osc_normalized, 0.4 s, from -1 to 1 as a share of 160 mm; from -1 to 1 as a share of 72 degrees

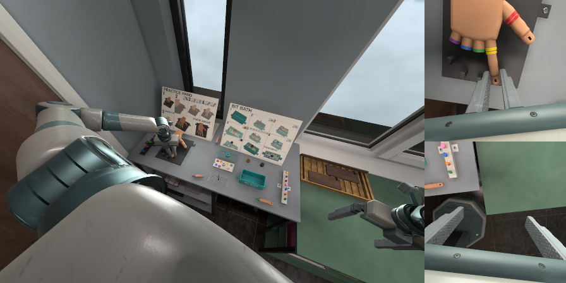R 445 -321 244, 1 0 -100, 0 -100 0, 128. L 372 534 52, 1 0 -100, 55 -83 1, 21. Base. Head 35 52. Camera 116 44 815, 50 35 -79, 58 -82 0

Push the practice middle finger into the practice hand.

[0.000, 0.000, 0.000, 0.000, 0.000, 0.000, -1.00, 0.006, -0.033, 0.200, 0.002, 0.001, -0.004, 0.68, 0.000, 0.000, 0.000, 0.000, 0.000]
